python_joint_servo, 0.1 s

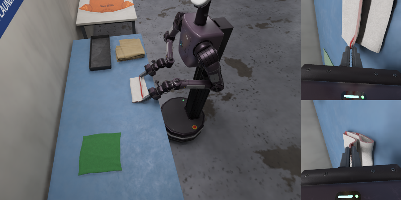R joints 7 38 -76 116 68 -45 -73, 427 -115 49, 84 -2 -54, -54 2 -84, 3. L joints -32 2 -19 119 21 -30 81, 447 136 39, 83 -2 -56, -56 1 -83, 4. Torso joints 757. Base. Camera 576 941 1105, -13 -59 -80, -98 21 0
right.servo_j([0.122, 0.655, -1.321, 2.031, 1.192, -0.789, -1.283])
right.gripper.move(0.003)
left.servo_j([-0.552, 0.030, -0.337, 2.074, 0.361, -0.518, 1.417])
left.gripper.move(0.004)
torso.move(0.757)
base.move(0.000, 0.000, 0.000)

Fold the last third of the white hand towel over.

right.servo_j([0.125, 0.664, -1.311, 2.062, 1.196, -0.816, -1.303])
right.gripper.move(0.006)
left.servo_j([-0.562, 0.027, -0.348, 2.101, 0.375, -0.525, 1.399])
left.gripper.move(0.000)
